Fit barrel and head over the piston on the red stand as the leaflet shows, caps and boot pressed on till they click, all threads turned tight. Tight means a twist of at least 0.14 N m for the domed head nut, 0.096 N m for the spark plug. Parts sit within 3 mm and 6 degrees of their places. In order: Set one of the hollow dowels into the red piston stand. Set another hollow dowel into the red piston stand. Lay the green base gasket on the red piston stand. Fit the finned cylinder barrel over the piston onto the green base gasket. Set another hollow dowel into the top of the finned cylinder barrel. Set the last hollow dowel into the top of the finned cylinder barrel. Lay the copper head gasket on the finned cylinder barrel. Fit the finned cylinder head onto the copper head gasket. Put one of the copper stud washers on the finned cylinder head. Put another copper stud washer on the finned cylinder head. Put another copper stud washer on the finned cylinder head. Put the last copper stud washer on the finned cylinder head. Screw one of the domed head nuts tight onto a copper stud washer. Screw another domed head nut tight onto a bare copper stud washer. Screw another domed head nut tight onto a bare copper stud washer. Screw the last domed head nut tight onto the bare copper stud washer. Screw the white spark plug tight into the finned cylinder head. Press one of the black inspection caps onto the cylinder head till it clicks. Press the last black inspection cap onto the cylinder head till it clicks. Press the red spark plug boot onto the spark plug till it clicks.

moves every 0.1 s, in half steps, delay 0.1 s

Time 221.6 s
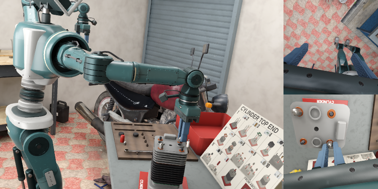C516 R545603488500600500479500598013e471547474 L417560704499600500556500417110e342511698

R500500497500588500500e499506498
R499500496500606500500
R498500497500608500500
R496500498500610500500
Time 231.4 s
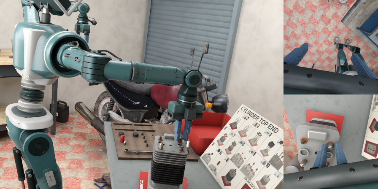C516 R544603488500600500594500534024e470546473 L417560704500600500556500417110e342511698

R498498501
R497482502
R495466506500496500500
R487468522500472500500
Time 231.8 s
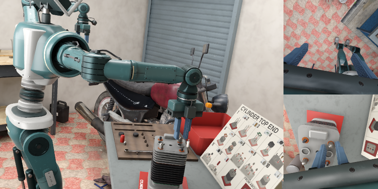C516 R543600488500600500594500535024e469546473 L417560704499600500556500417110e342511698

R477478539500446500500
R472490546501434502500
R470500547501430502500e488502494
R469508553500430500500e492504496
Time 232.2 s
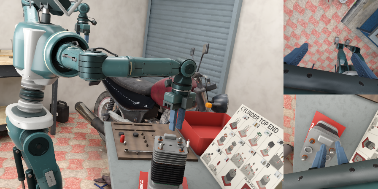C516 R538597498500600500568500573024e467545472 L417560704499600500556500417110e342511698

R469512555500430500500
R468518554500430500500
R468524551500432500500
R470526547500432500500
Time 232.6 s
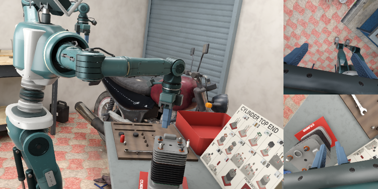C516 R531601510500600500522500598024e465545471 L417560704499600500556500417110e342511698

R473526545501430502500
R473526545501430502500
R471530549500430500500
R470532550500432500500
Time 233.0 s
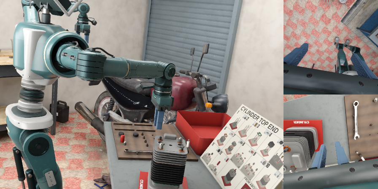C516 R524607520500600500469500595024e466544472 L417560704499600500556500417110e342511698

R471532551500430500500
R471534551500430500500
R471534549500432500500
R471532549500432500500
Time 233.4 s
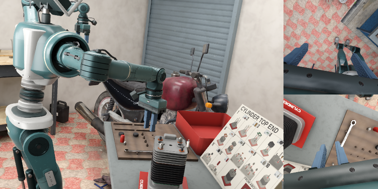C516 R518614531500600500425500566024e470546474 L417560704499600500556500417110e342511698

R470532550500430500500
R470532547500430500500
R470532547500430500500
R473530547500430500500
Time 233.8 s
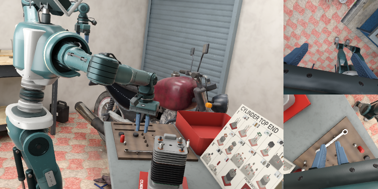C516 R512621540500600500403500525024e474547476 L417560704499600500556500417110e342511698

R473532547500430500500
R470536550500432500500
R468540554498432501500
R468538554498430501500e543528535
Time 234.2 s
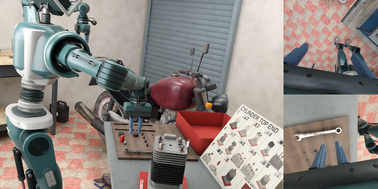C516 R504629552500600499406500466024e484554483 L417560704500600500556500417110e342511698

R471536551501430502500
R478530541500436500500
R480528530500446500500
R485524524500466500500
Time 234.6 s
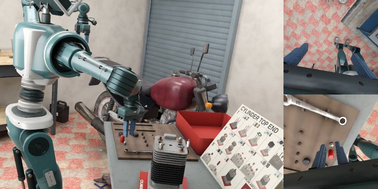C516 R498636562500600499433500426024e491560490 L417560704500600500556500417110e342511698

R490520517500488500500
R494512509
hold
hold
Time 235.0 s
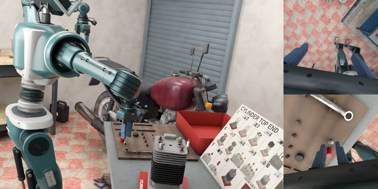C516 R497639564500600499437500422024e493562492 L417560704500600500556500417110e342511698

hold
R500516500501498502497
R497530500501496502497
R497532500500496500500
R500526500
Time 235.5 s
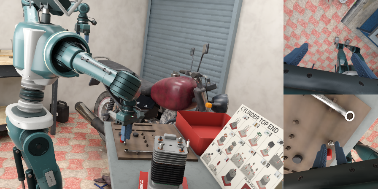C516 R497643564499600500439499421021e493563493 L417560704499600500556500417110e342511698

R500516500
hold
hold
hold
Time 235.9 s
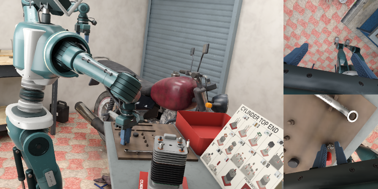C516 R497646564500600500439500421021e493564494 L417560704500600500556500417110e342511698

R500500500502500499479
hold
hold
hold
hold
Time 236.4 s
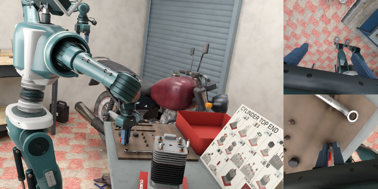C516 R497646564500600501439501421012e493564493 L417560704500600500556500417110e342511698

hold
R502490496
R504474492
R513454473
R528440444500498500500
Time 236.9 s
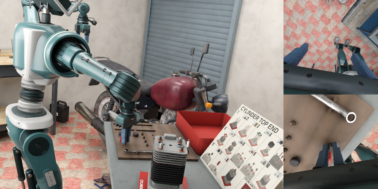C516 R497642563500600501439501421012e491561490 L417560704499600500556500417110e342511698

R537434423498494501500
R541434415
R543438413500496500500
R543438411500494500500
